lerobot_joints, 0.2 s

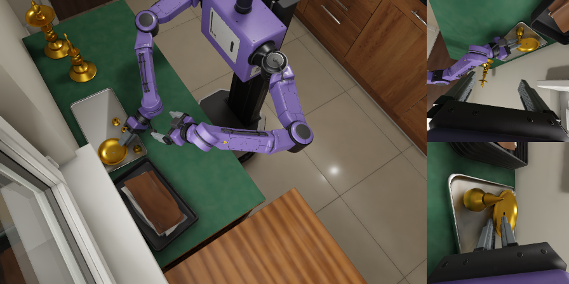R joints 81 2 74 68 10 62 -18, 674 84 28, 82 15 -56, 55 10 83, 17. L joints 78 73 115 105 -35 -72 -23, 534 215 259, 29 -76 -58, 93 36 0, 93. Torso joints 694. Base. Camera 752 721 1335, -28 -30 -91, -83 56 7
{"right_j1.pos": 80.8, "right_j2.pos": 1.9, "right_j3.pos": 73.5, "right_j4.pos": 67.5, "right_j5.pos": 9.9, "right_j6.pos": 61.6, "right_j7.pos": -17.9, "right_grip.pos": 19, "left_j1.pos": 78.1, "left_j2.pos": 73.1, "left_j3.pos": 115.0, "left_j4.pos": 105.0, "left_j5.pos": -35.0, "left_j6.pos": -71.8, "left_j7.pos": -22.8, "left_grip.pos": 99, "t1.pos": 693.8, "forward.pos": 0.0, "left.pos": 0.0, "turn_left.pos": 0.0}

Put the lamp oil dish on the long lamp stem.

{"right_j1.pos": 80.5, "right_j2.pos": 1.3, "right_j3.pos": 73.7, "right_j4.pos": 66.1, "right_j5.pos": 10.4, "right_j6.pos": 60.7, "right_j7.pos": -18.2, "right_grip.pos": 18, "left_j1.pos": 78.1, "left_j2.pos": 73.1, "left_j3.pos": 115.0, "left_j4.pos": 105.0, "left_j5.pos": -35.0, "left_j6.pos": -71.8, "left_j7.pos": -22.8, "left_grip.pos": 99, "t1.pos": 693.8, "forward.pos": 0.1, "left.pos": 0.0, "turn_left.pos": 0.0}
